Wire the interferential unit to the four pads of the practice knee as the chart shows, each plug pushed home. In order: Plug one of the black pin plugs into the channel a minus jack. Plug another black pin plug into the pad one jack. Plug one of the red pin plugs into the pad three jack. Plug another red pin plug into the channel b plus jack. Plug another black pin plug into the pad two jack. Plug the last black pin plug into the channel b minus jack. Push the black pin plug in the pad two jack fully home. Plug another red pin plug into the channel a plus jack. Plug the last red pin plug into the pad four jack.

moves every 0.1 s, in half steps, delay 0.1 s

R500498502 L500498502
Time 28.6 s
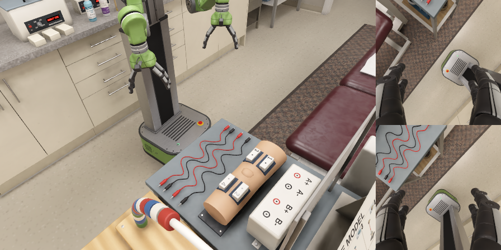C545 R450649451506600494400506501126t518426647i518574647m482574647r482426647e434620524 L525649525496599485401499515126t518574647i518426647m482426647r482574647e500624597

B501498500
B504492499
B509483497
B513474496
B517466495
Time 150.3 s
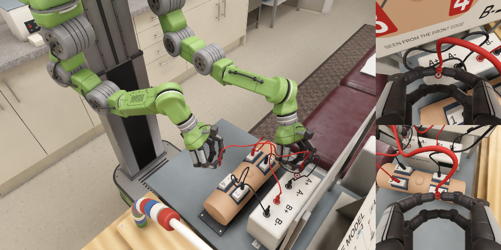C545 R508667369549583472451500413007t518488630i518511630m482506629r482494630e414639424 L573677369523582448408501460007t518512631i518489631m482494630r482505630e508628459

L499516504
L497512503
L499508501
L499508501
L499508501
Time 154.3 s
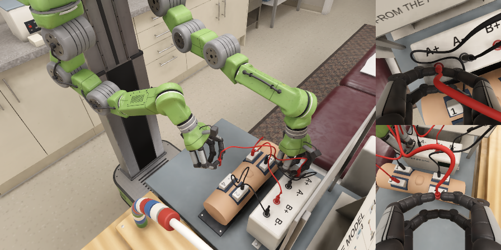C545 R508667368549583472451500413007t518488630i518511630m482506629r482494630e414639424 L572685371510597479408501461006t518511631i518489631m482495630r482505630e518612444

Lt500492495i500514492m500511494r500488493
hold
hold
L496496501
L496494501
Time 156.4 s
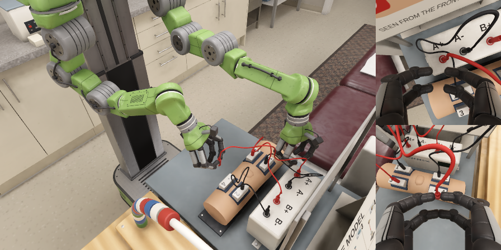C545 R508667368549583473451500413007t518488630i518511630m482506629r482494630e414639424 L574674377510597478408501461019t519518630i518482630m482483631r482518630e516611449

Ri499494497 L523440575500508494500
Ri499494497 L498452583500516486500
R501502501i499494497 L471460587502524479500
R506506500i499494497 L454466590500528475500
R513514499i499494497 L443470587502530473500
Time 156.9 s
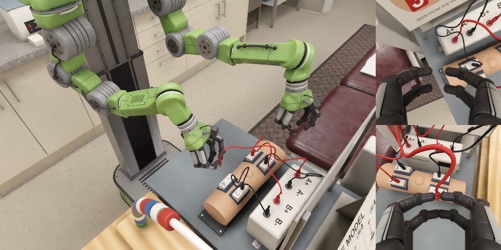C545 R509668369549583473451500413007t518488630i518511630m482506629r482494630e415640424 L575659399519595475404512473021t519519630i518481630m482481631r482519630e505617469

R517518497i499494497 L440474584502532473500
R518522496i499493496m500495497r500506496 L438476580500532472500
R518520496t500506496i499491495m500493496r500507495 L438478577500532472500
R517518497t500505497i499493496m500495497r500506496 L438482571500530475500
R516514499t500506497i499491496m500493497r500507496 L444484563500528477500
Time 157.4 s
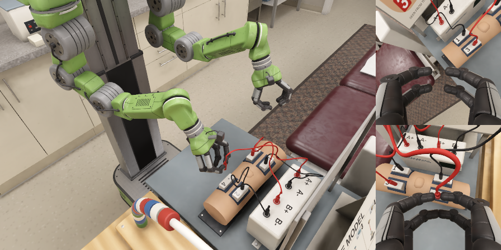C545 R513672368549583473451500413007t518488630i518511630m482506629r482494629e418641422 L561652418534588467406535497021t519519630i518481630m482481631r482519630e488629486

R513514499t500504498i498494497m500496498r500505498 L453488552502522482500
R510512499i498494497 L463490542500518486500
R507508499i498493496r500505497 L476494527500512492500
Ri498493497 L487498513
Ri498493497
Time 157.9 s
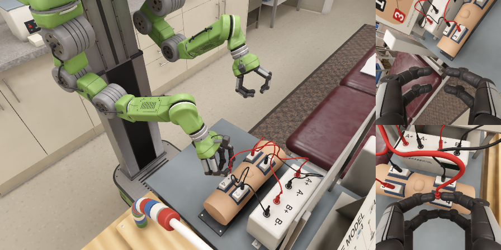C545 R517676367549583473451500413007t518488630i518511630m482506629r482494630e420641421 L550649430541582459414550513021t519519630i518481630m482481631r482519630e474636499

Ri498494497 L499500501
Ri498493496
Ri498493496
Ri498493496
Ri498494497 L499502501
Ri498494497
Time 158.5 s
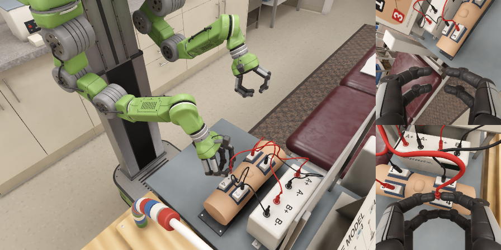C545 R517676367549583472451500413007t518488630i518511630m482506629r482494630e420641421 L550649430541582460414550514021t519519630i518481630m482481631r482519630e474636499

Ri498493496
Ri498493496
Ri498493496
Ri498494497e499488501 Le497490503
R493508501499500499500i498494497
R490518501497500497500i498493497
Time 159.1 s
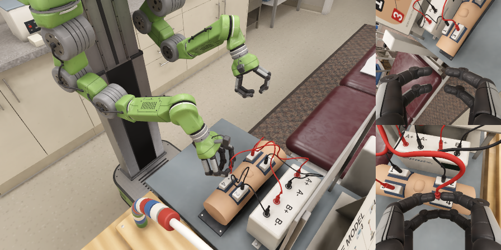C545 R517676367549583473451500413007t518488630i518511630m482506629r482494630e420641421 L550649430541582460414550514021t519519630i518481630m482481631r482519630e473635500

R491524503i498493496m500495497
R499516501i498493496
R499514501i498493496
R500510500i498494497
R499508501i498494497
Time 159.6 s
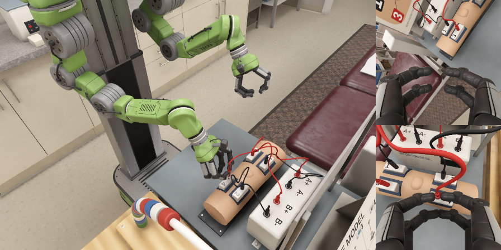C545 R516680367550582472451500413007t518488630i518511630m482506629r482494630e418642422 L550650430541582460414550514021t519519630i518481630m482481631r482519630e473634500

R499508501i498493496
R496508501i498493496
R497508500i498493496
Ri498494497
R499504501i498493496
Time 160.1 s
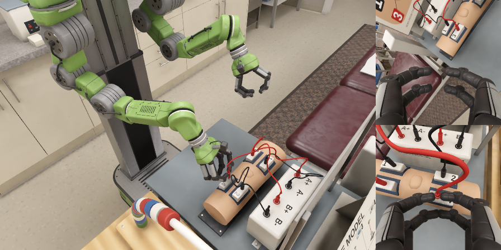C545 R516683367550582471451500413007t518488630i518511630m482506629r482494630e418643422 L550649430541582460414550514021t519519630i518481630m482481631r482519630e473634500

Rt501506496i498491495m500493496r500507495
R499502501500500500500t501507496i498490494m500492495r500509494
Rt500509495i498486492m500488493r500512492
R499504501t500513491i498480486m500482487r500518486
R499506501t500515490i498477484m500480485r500520484
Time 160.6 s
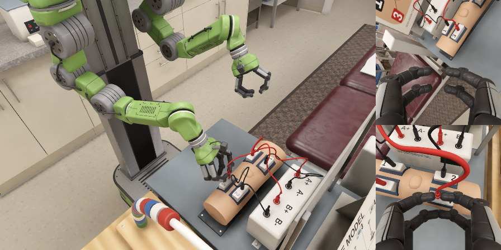C545 R516683367550581471451500413007t519488630i518511630m482506629r482495629e418643422 L550650430541582460414550514021t519519630i518481630m482481631r482519630e473634500

R499508501t500516489i498476483m500479485r500521484
R499510501i498476483
R499514501i498476483
R499516501i498476484
R496518501t499516490i498476484
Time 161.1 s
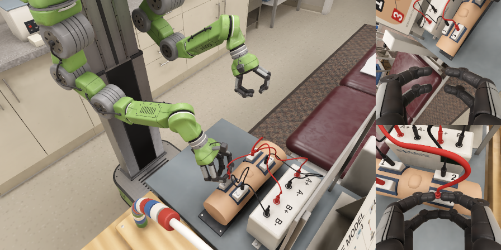C545 R516684367551581471451500413006t519489630i518511630m482505629r482495629e418643422 L550649430541582460414550514021t519519630i518481630m482481631r482519630e473634500

R496520501i498476484
R494524503i499476484
R494528503i499476484
Ri499476484
Ri498476483
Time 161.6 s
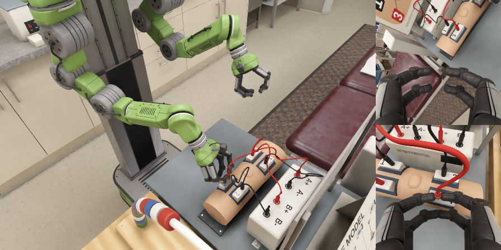C545 R516685367552580471451500413006t518489630i518511630m482505629r482495629e417644423 L550649430541582460414550514021t519519630i518481630m482481631r482519630e473634500

Ri498476483
Ri498476483
Ri498476483
R496508501i498476484
R497502500i498476484m500480485
R497498500i498476484
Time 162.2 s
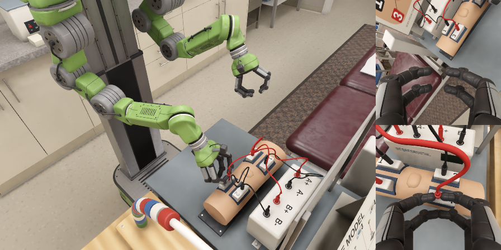C545 R516686367551581471451500413006t518489630i518511630m482505629r482495629e417644423 L550650430541582460414550514021t519519630i518481630m482481631r482519630e473634500

R497494500i498476484r500521485
R497494500i498476483
Rt501512492i498481487m500484490r500517489
Rt501510493i498485490m500488493r500513492
Rt501511492i498483488m500486491r500515490
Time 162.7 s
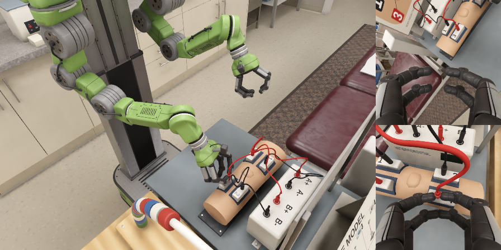C545 R516686367550582472451500413006t518489631i518510631m482505629r482495629e418643423 L550650430541582460414550514021t519519630i518481630m482481631r482519630e473634500

Rt500509494i498486491m500488493r500512492
R500498500t500503498i499495497m500496497r500505497
R500502500t500499500i500501500m500500501r500500501
Rm500501500r500499500
Rt500498500i500502500m500501500r500498500
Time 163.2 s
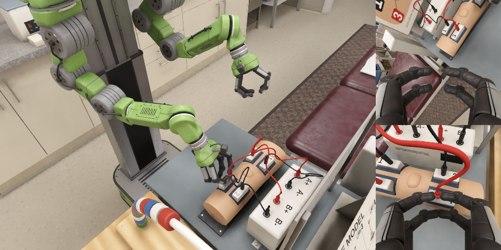C545 R516686367550581471451500413008t519488631i518511631m482506630r482494630e418643422 L550649430541582460414550514021t519519630i518481630m482481631r482519630e473634500

Rt500497500i500502500m500502499r500498499
R496498501t500494500i500506500m500507500r500493500
R479476507499498501500t499494500i500507500m500509501r500491500
R457452511494492503500t499498500i500504500m500508501
R439434506487484510500m500505501
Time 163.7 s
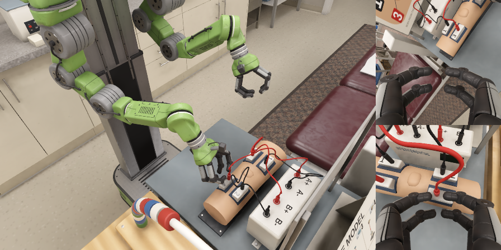C545 R513683368550582471452499412020t519481631i518517631m482513630r482486630e416643423 L550650430541582460414550514021t519519630i518481630m482481631r482519630e473634500

R426424496480476517500t500501500m500503500r500497500
R424422488476468521500t500494500i500506499m500508500r500492500
R424426479473464524500t500489501i500512499m500513500r500487500e480494508 Le501498499
R428432475471462525500t500486502i500514501m500515502r500485502e489504503 Le500496500
R431438472470462524500t500490501
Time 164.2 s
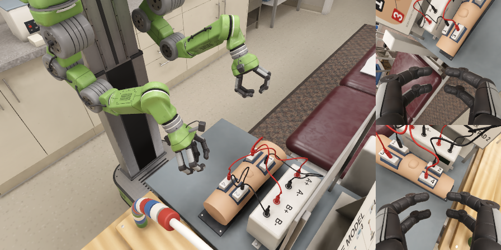C545 R495664365546582467477475406034t518474631i518525630m482525631r482475630e408640427 L550649430541582460414550514021t519519630i518481630m482481631r482519630e473634500

R434442472471464522500m500506501
R439446475474466522500e499502496 Le500498500
R451456478477472520500i500501500e503504494
R462466481481478515500i500501500e501500496
R479482490490488510500e500496497
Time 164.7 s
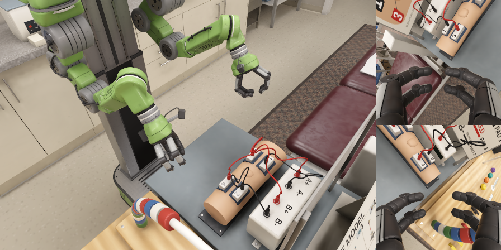C545 R480651358542582460511452413050t518467632i518532632m482533632r482467632e406640427 L550649430541582460414550514021t519519630i518481630m482481631r482519630e473634500

Re501498499
hold
hold
hold
hold
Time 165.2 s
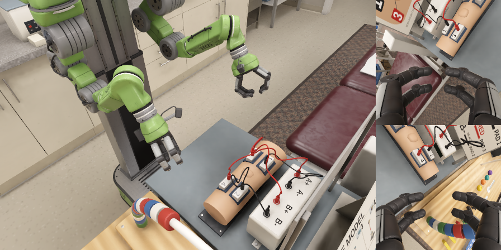C545 R478649357541582460516450415050t518467632i518533632m482533632r482467632e406640427 L550650430541582460414550514021t519519630i518481630m482481631r482519630e473634500

hold
hold
hold
hold
hold
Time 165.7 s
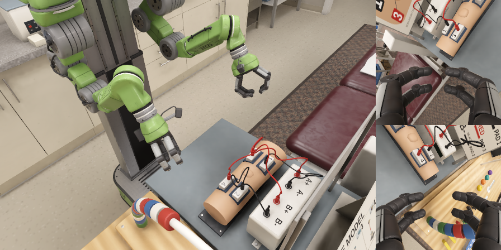C545 R478649357541582460516450415050t518467632i518533632m482533632r482467632e406640427 L550650430541582460414550514021t519519630i518481630m482481631r482519630e473634500

done
